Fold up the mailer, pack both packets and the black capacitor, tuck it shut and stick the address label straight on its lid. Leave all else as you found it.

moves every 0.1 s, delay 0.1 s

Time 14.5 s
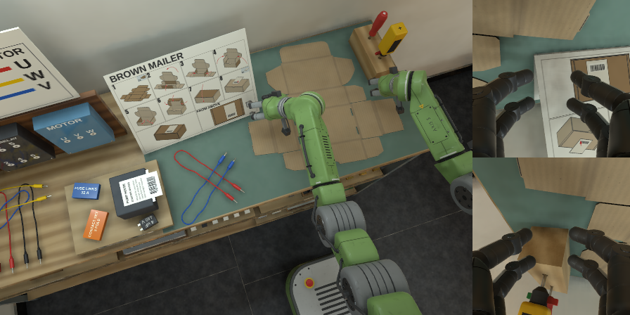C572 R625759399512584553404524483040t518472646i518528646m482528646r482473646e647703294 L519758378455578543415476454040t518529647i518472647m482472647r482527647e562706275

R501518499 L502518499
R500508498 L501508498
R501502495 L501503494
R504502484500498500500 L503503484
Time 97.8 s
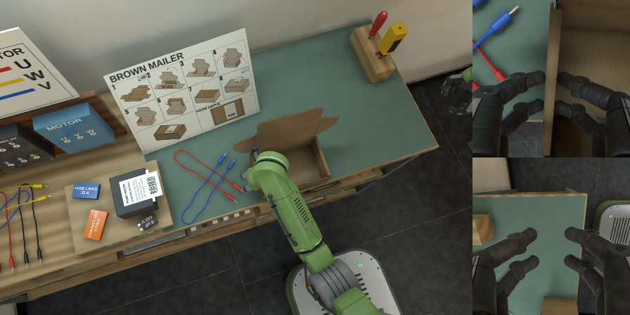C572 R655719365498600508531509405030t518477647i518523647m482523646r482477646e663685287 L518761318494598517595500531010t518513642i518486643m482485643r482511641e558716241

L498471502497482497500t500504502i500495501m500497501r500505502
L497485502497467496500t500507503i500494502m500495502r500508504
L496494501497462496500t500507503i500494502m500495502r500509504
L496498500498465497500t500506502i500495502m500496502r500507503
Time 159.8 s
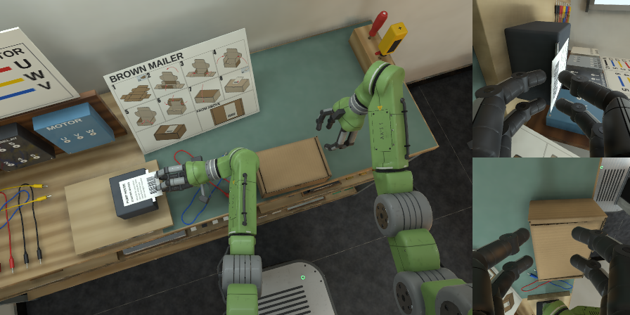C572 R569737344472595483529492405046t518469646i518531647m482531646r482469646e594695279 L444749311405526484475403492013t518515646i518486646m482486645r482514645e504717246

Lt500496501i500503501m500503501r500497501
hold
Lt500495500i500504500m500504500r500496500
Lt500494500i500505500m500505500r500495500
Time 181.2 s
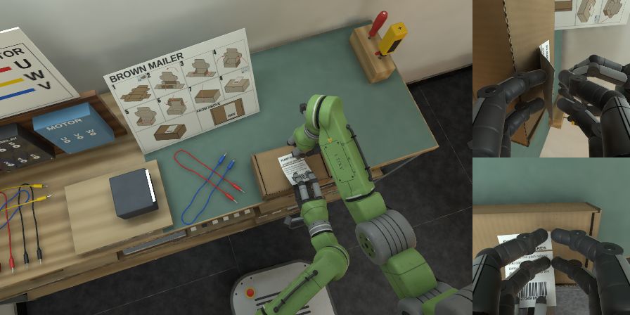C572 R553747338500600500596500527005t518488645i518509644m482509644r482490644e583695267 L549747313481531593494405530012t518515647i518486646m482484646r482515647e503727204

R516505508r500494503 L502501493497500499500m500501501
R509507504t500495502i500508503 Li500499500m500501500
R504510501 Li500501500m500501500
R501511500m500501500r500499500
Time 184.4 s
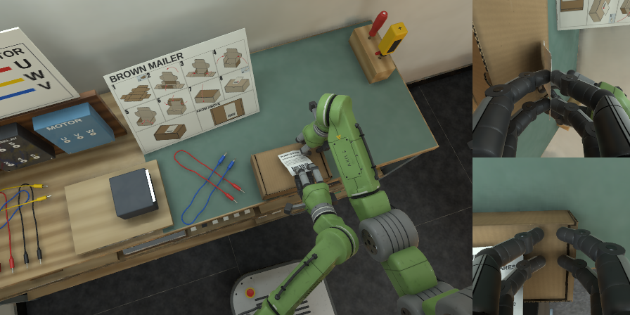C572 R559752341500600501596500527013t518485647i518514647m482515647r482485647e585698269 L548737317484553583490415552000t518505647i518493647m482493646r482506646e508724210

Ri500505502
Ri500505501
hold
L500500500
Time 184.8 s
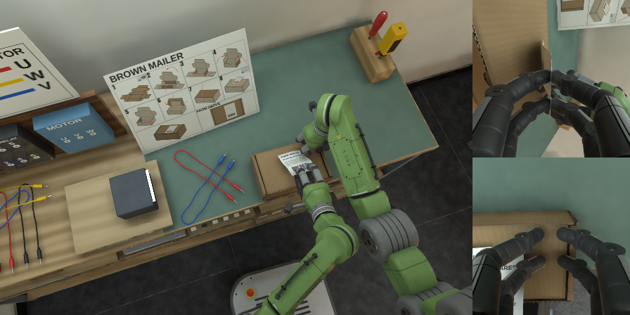C572 R559752341500600501596500527013t518485647i518514646m482515647r482485647e585698269 L548737317484553583490415552000t518505647i518493647m482493646r482506646e508723210

hold
Ri500505502
hold
hold
R501494499
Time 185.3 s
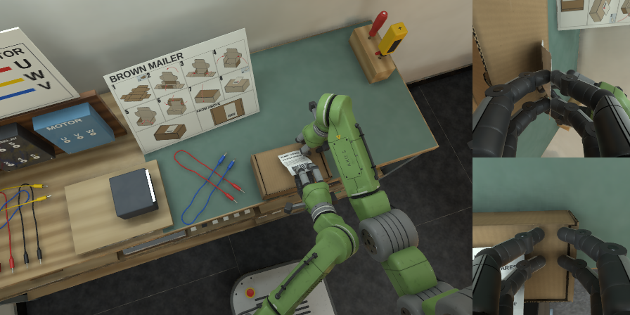C572 R559752341499600501596500527013t518486646i518515646m482515647r482485647e585698269 L548737317484553583490415552000t518505647i518493647m482493646r482506646e508723210

R501484499 L500500500501500500500
R498478498t500499500i500501501 L500503500506501501500
R494480496t500501499i500497499 L501506498511503502500
R488484493t500502500 L501509497514504502500i500510495m500506498r500494498
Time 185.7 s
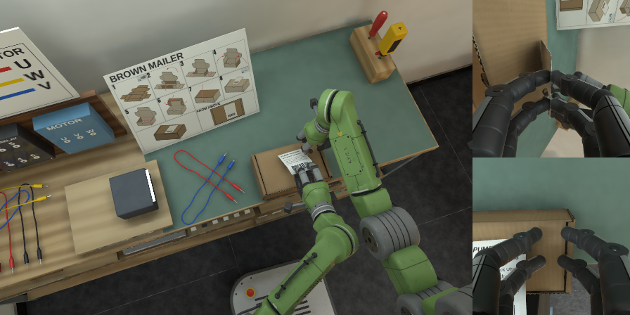C572 R559747341500600500596500527020t519483647i518519648m482515647r482485647e585695269 L548737318484551585491414550000t518505647i518493647m482493646r482506646e507724209

R483487492t500502500i500497499 L501509498513504501500
R480492492t500501500 L500511498507503501500
R479497493 L500513498
R479501492 L500513499498501500500
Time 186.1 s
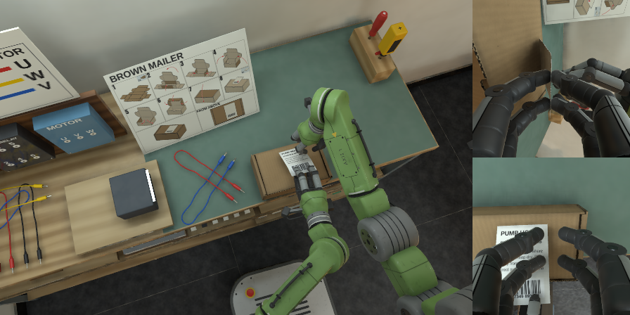C572 R553742339500600500596500527014t519485647i518516647m482515647r482485647e583693269 L549741317487536592495407536000t518505646i518493646m482493646r482506646e503726205

R478503492 L501513498496501499500
R478504491 L501511498495500499500
R479505491 L501510497494500499500
R487503494
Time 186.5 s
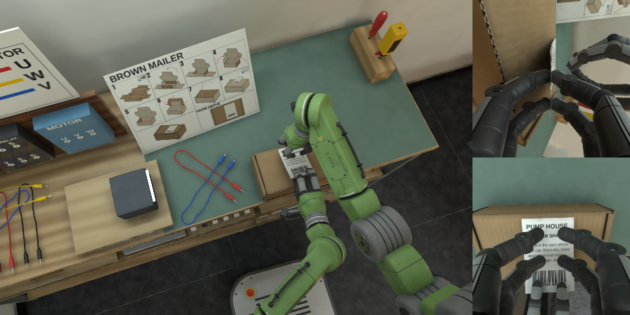C572 R544743336500600500596500527014t519485647i518515647m482515647r482485647e579694268 L549747317488541591495409540000t518505646i518493646m482493646r482506646e503726205

hold
R500499499
hold
hold
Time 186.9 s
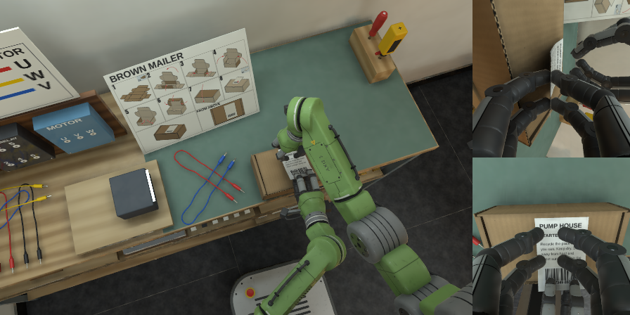C572 R540744334500600500596500527014t519485647i518515647m482515647r482485647e578694268 L549748317489544589494410543000t518505646i518493646m482493646r482506646e503726205

L500500499
R500505499
R501514499
R502518499
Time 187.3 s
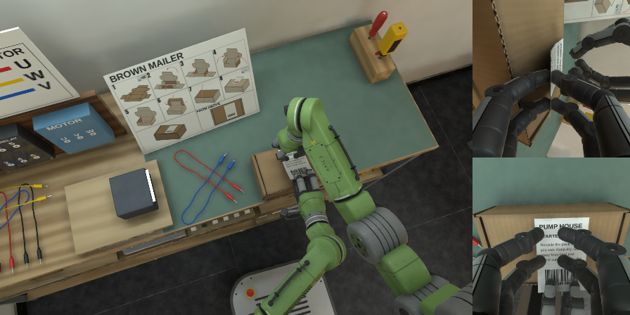C572 R540745334500600500596500527014t519485647i518515647m482515647r482485647e578695268 L549748317489544589494410543000t518505646i518493646m482493646r482506646e503726205

R502516499
R500513499
R500511499
R500509499
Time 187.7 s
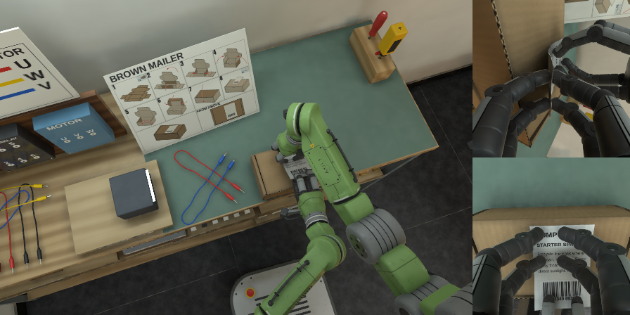C572 R541751335500600500596500527014t519485647i518515647m482514646r482486646e578698268 L549749317489544589494410544000t518505646i518492647m482493646r482506646e503726205

R501508498
Rm500501501r500499501 Lt500497499i500505498m500503499r500497499
Rm500502501 Lt500499500i500501500m500501500r500499500
Rr500498501 Lt500501500i500499500m500499500r500501500
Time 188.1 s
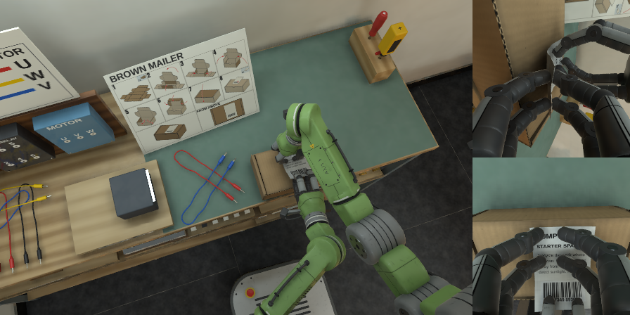C572 R541752335500600500596500527014t518485647i518515646m482514646r482486646e578698268 L549749317489544589494410543000t518505647i518492647m482493646r482507647e503726205

Lt500502500i500498500m500498500r500502500
Rm500502502 Lt500503499i500498499m500498499r500502499
Lt500503500i500498499m500497500r500503500
Rm500503502 Lt500508500i500493499m500493500r500507500
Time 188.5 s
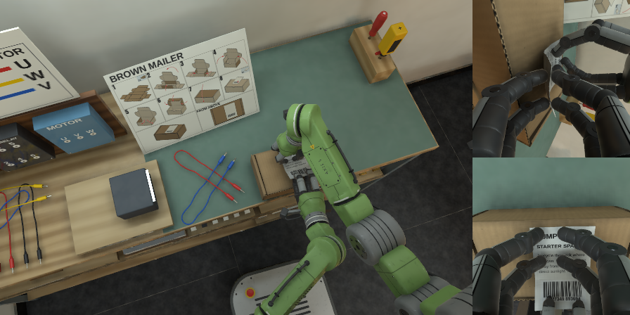C572 R541752335500600501596500527013t519485647i518515646m482514646r482486646e578698268 L549748317489544589494410543003t518508646i518488647m482491646r482508647e503726205

Li500493499
Rr500497502 Lt500505500i500493499m500496500
Rm500504502 Lt500502500i500494499m500497500
Li500494500m500497501r500501500
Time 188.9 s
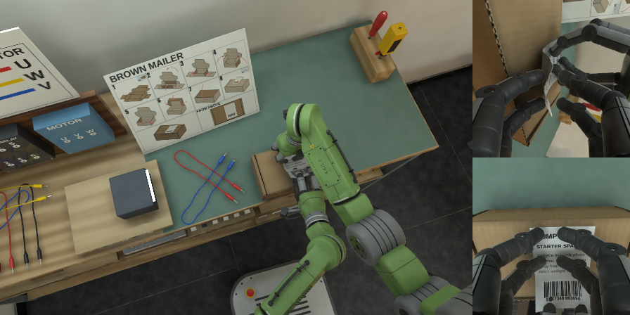C572 R541752335500600501596500527013t519485647i518515646m482514646r482486646e578698268 L549748317489543589494410543014t518515647i518485646m482486646r482515647e504726205

Li500494500
Rt500499500r500496501 L500503498i500494500m500497501
Rm500505501 Li500493500
hold
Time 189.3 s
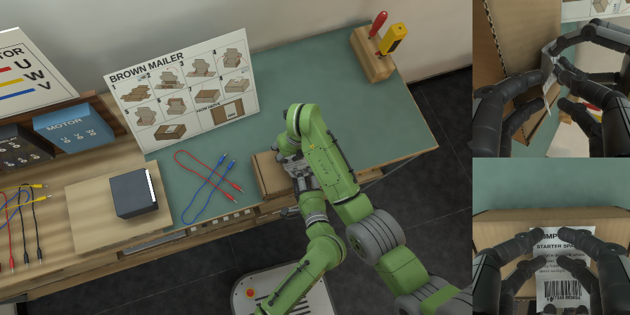C572 R541752335500600501596500527014t518485646i518515646m482514646r482486646e578698268 L549747317489543589494410543015t518515647i518484646m482485646r482515647e504726205

Ri500501501m500505502 L499503499t500505500i500488501m500492501r500505500
Rm500505502r500496502 L499502501501499500500i500487501m500491500
L498502502503499501500i500487501
L498502503504500501500t500501500i500488501m500493500
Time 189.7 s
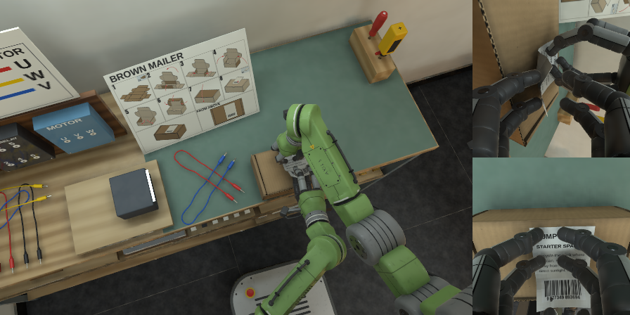C572 R541752335500600501596500527014t518485646i518515646m482515646r482485647e578698268 L549747318489542590494409542023t518520647i518480645m482481646r482519647e504726205

L498502503504500501500m500494501
Rr500496501 L497502504503500500500i500490502
L497503505504500500500i500492502m500497501
L497502506504500501500i500493502m500499501
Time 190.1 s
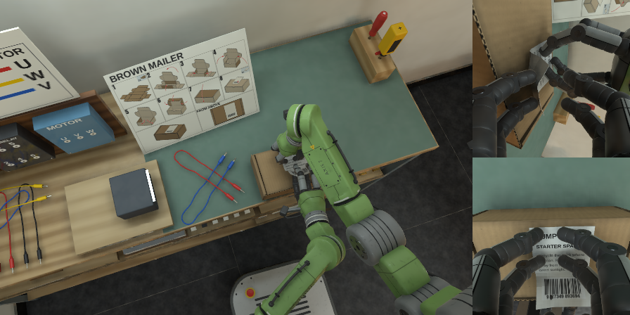C572 R541752335500600501596500527014t519485646i518514646m482516647r482484647e578698268 L549745319489538592495407538028t518520647i518476646m482476647r482520647e504727205

Rt500500501i500502501 L498502504503500501500i500494502
Lm500501500
Rr500498501 Li500495503m500504500
Li500498501m500504499
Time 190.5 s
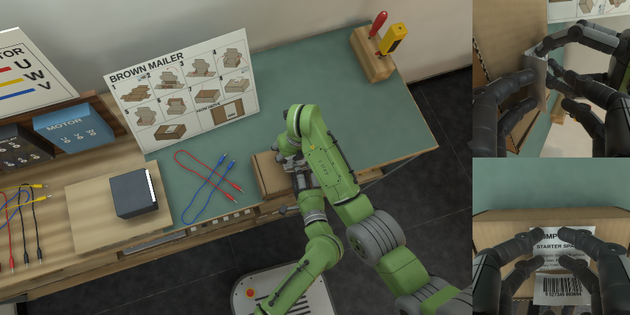C572 R541752335499600501596500527013t519485647i518515646m482516647r482483647e578698268 L548745320488535593496406534029t518520647i518475647m482476647r482520647e504727205

Rt499499501i500502502m500502501 Li500500501
Rr500499501 L500502498i500501500
Rr500500501 L501502493i500501500
Ri500502501m500501500r500501500 L502501489
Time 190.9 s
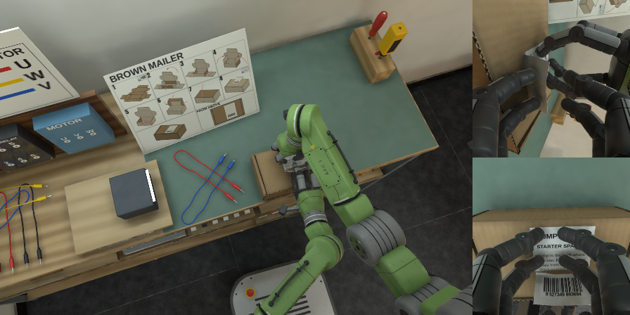C572 R541752335499600501596500527013t518485647i518515647m482517647r482483647e578698268 L548746319488535593496406534028t518520647i518476648m482480646r482520647e503727205

L503501487i500500499
Rr500501499 L504501487
Rt500498500m500499500 L504501487i500499500
L503500490i500499500
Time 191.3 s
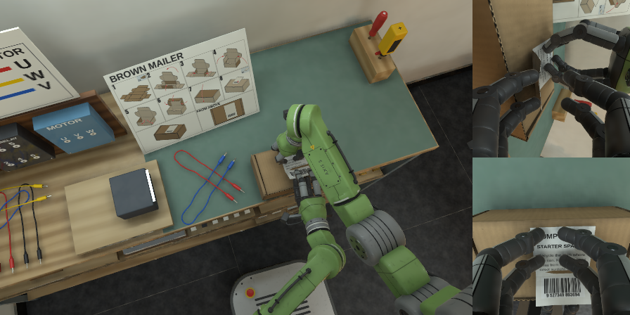C572 R541752335499600501596500527013t518486647i518515647m482517647r482484647e578699267 L550746314488535593496406534026t518520647i518478647m482480646r482520647e501727203

Li500502500
L501500499
Li500502500
Rm500499500
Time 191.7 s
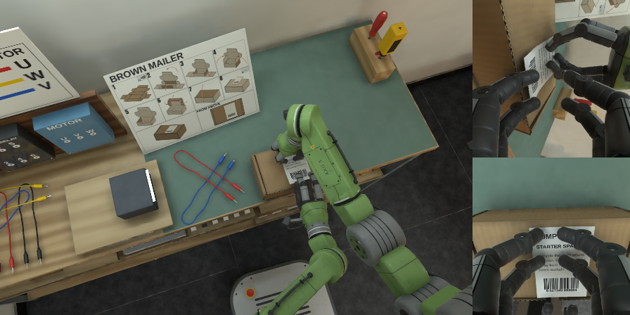C572 R541752335500600501596500527013t518485646i518514646m482516647r482485647e578699267 L550746312488535593496406534025t518520647i518479647m482480646r482520647e500727202

hold
R501506498i500503502 L500498498t500503500i500498500m500497500r500503500
R502499498t501499501 L500492485499500500500t500508500i500492500m500492500r500508500
R505491499m500499500 L497486472497500500500i500493500m500493500
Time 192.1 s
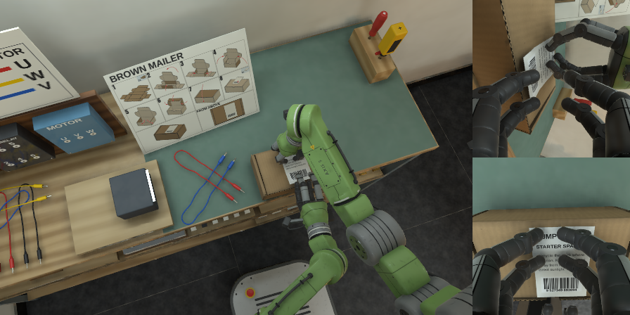C572 R541752335500600501596500527013t518485646i518514646m482516647r482485647e578699267 L550745311488535593496406534027t518522647i518478647m482478646r482522647e500727202

R514491502 L487482467496500499500
R521495504t500501500i500500499 L475480468496499499500
R517503502i500498499 L463480470495499500500
R507507501 L457480472495500500500
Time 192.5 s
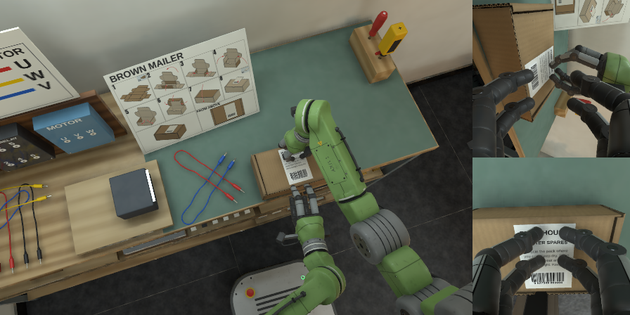C572 R547750336500600500596500527016t519484647i518516647m482515647r482485647e580697267 L543738298489540591495408540039t518528647i518472647m482472646r482528647e492724196

R501510500 L453480473495500499500
R500509499 L455481475495499499500
R500508498 L471487484
L490495495
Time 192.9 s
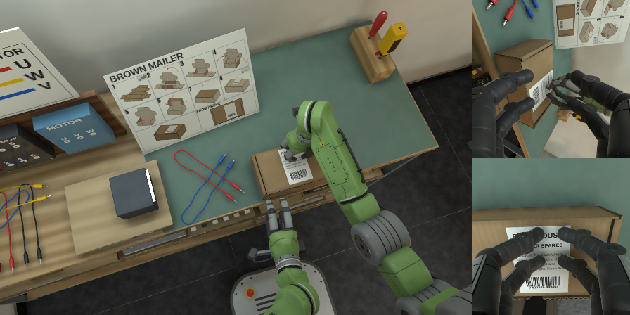C572 R547752336500600501596500527013t519486647i518515647m482515647r482485647e581698267 L525730288489547588494412547039t518528647i518472647m482472646r482528647e479717182

Rt500499500
R501506499
R501499497
R502491492t499499500
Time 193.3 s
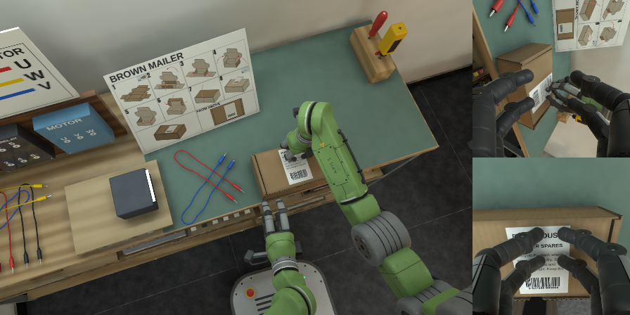C572 R548752336500600501596500527013t519485646i518515646m482515647r482485647e581699267 L524730287489547588494412546039t518528647i518472647m482472646r482528647e478716180

R505490481
R508494470 L500499498
R511499462t500501500
R511501464e513502470 Le500501500
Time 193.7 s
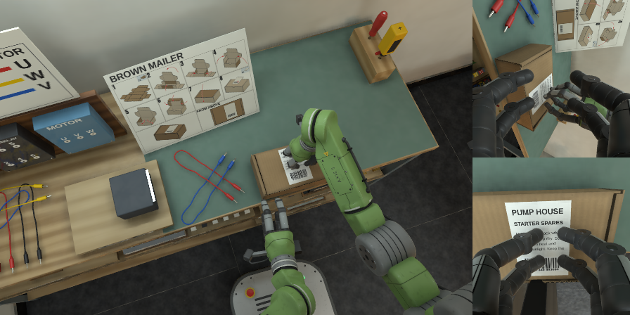C572 R550749328500600501596500527014t518484646i518515647m482515647r482485647e584699261 L524730288489547588494412547039t518528647i518472647m482472646r482528647e477716180

R507505477
R503509491
R500511499
R500510501
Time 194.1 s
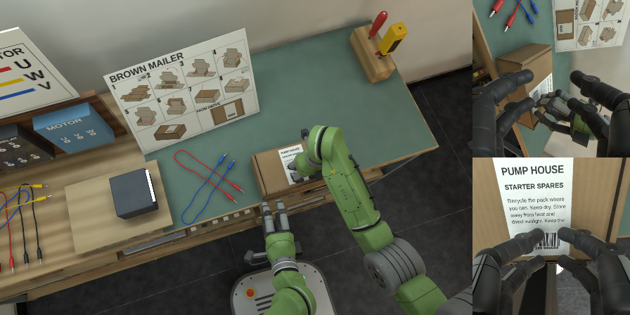C572 R552752320500600500596500527013t518485646i518515647m482515647r482485647e587700253 L524730287489547588494412546039t518528647i518472647m482472646r482528647e478716180

R500506500
hold
Rt501499501
R501504499i500502501
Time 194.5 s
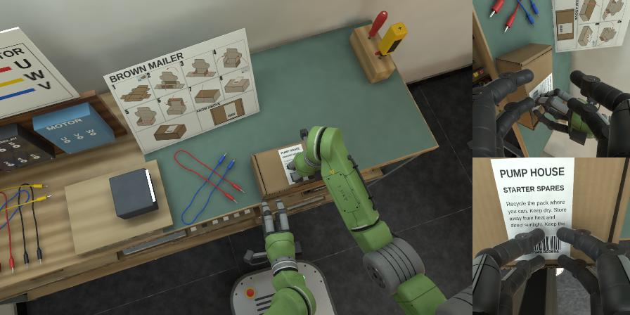C572 R552752320500600501596500527012t518486646i518514646m482515647r482485647e587701253 L524730287489547588494412546039t518528647i518472647m482472646r482528647e478716180

R499497498
R496490497
R486489495i500501500
R480495493
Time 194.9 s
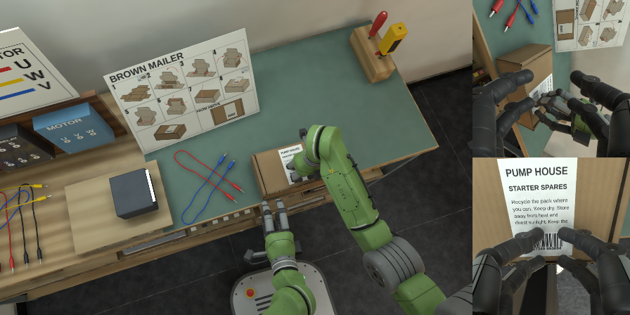C572 R551750320500600500596500527014t519485647i518515647m482515647r482485647e587700253 L524730288489547588494412547039t518528647i518472647m482472646r482528647e478716180

R484503494
R494507497
R500510499
R501510500i500499500
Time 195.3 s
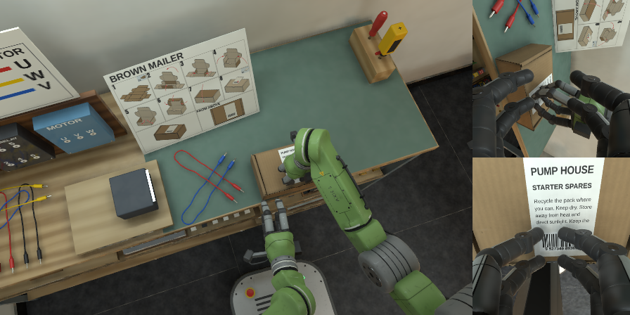C572 R545751318500600500596500527014t519485647i518516647m482515647r482485647e585700253 L524730287489547588494412546039t518528647i518472647m482472646r482528647e478716180

hold
hold
hold
hold
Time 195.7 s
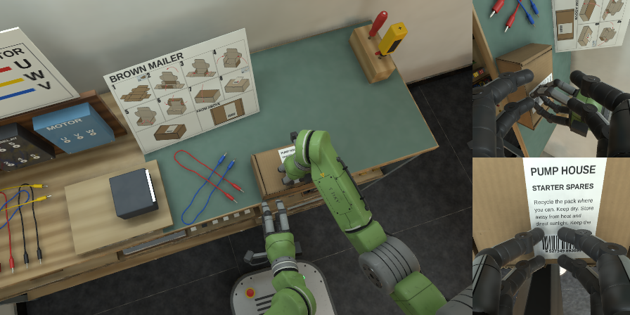C572 R545752318499600501596500527013t519485647i518515646m482515647r482485647e585701253 L524730287489547588494412546039t518528647i518472647m482472646r482528647e478716180

Rt500499500
hold
hold
Ri500500501
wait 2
Ri500501501 L501501501
L501501502
hold
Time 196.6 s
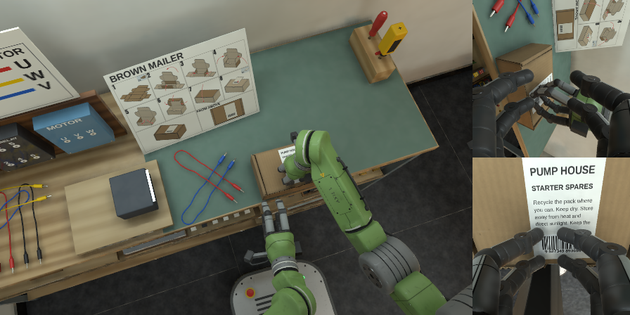C572 R545752318500600501596500527014t518485646i518515646m482515647r482485647e585701253 L524730287489547588494412546039t518528647i518472647m482472646r482528647e478716180

Rt500500501 L500500501
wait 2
R503491501t500493500i500508501m500506500r500495500
R508478502t500486500i500515501m500512500r500489500
R519470508500504500500t500487500i500514500m500512500r500488500
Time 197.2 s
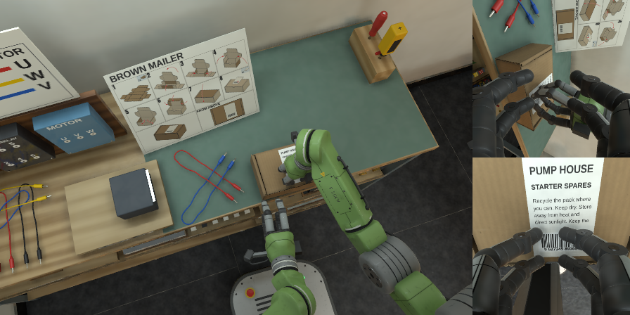C572 R546750319500600500596500527022t518481647i518519647m482518647r482482647e585701253 L524730288489547588494412546039t518528647i518472647m482472646r482528647e478716180

R532473511500508499500t500493500i500507499r500492500
R542476515500510499500t500499500e509491507
R548477518500512500500e511493510
R550478519500513500500i500499500e511494512
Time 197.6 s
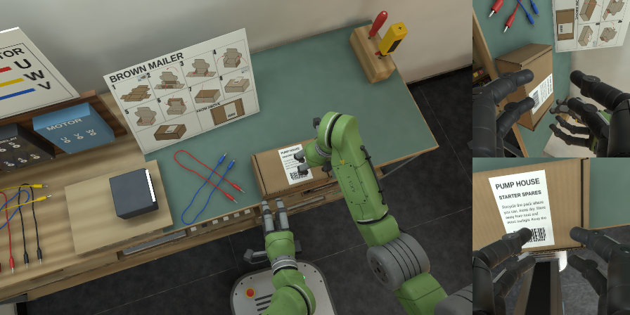C572 R559739324500600501599500516041t518472647i518529646m482528647r482472647e588696255 L524730288489547588494412546039t518528647i518472647m482472646r482528647e478716180

R551477520500513500500
R550478519499513499500
R547479517500512499500
R530487511500507499500
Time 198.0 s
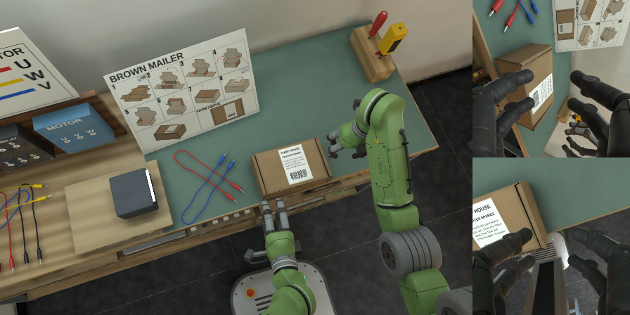C572 R580730332499600500600501497040t518472647i518528647m482528647r482472647e593692259 L524730288489547588494412546039t518528647i518472647m482472646r482528647e478716180

R512495503500503499500
R501499499
hold
hold
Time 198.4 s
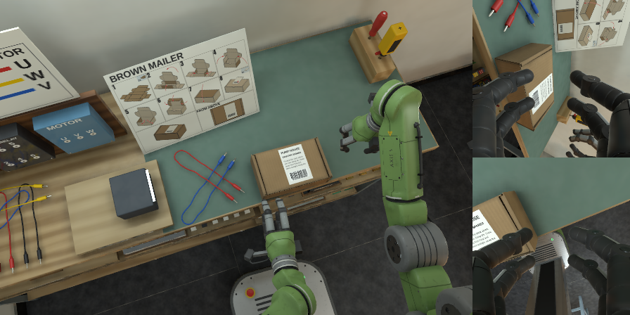C572 R585728334500600500600500492040t518472647i518528647m482528647r482472647e595689262 L524730288489547588494412547039t518528647i518472647m482472646r482528647e478716180

hold
hold
hold
hold
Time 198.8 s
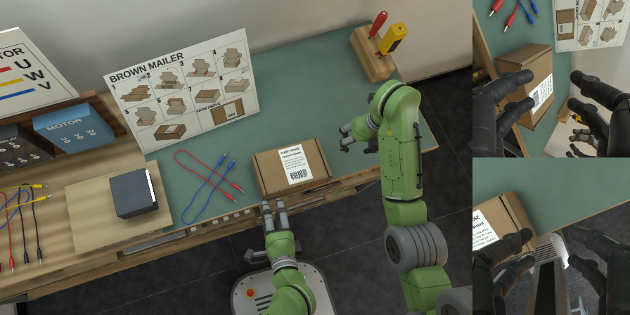C572 R585728334500600500600500493040t518472647i518528647m482528647r482472647e595689262 L524730288489547588494412546039t518528647i518472647m482472646r482528647e478716180

hold
hold
hold
hold
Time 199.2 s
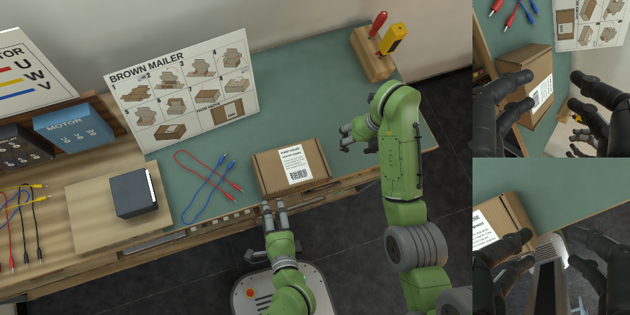C572 R585728334500600500600500493040t518472647i518528647m482528647r482472647e595689262 L524730288489547588494412546039t518528647i518472647m482472646r482528647e478716180

done
